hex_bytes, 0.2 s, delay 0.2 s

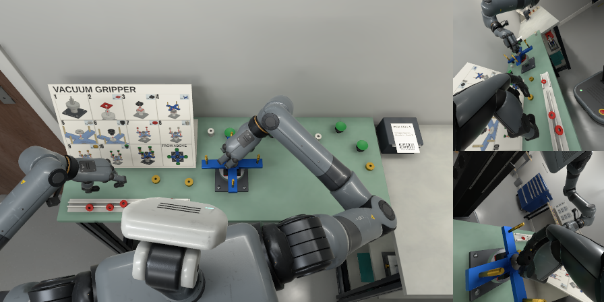R 19 992 477, -28 95 16, -73 -10 -68, 28, tips 17 23 124, 25 68 125, 6 66 124, -14 43 56. L -339 988 383, 0 100 -1, -94 0 -34, 23, tips 17 -19 108, 26 -74 109, 6 -43 75, -13 -40 66. Camera 1141, 0 89 45, 100 0 0

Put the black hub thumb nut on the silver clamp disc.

80E7FB829800800800DC6800800800800800800800800800800800800800800800800800800C1E800800800800800800800800800800800800
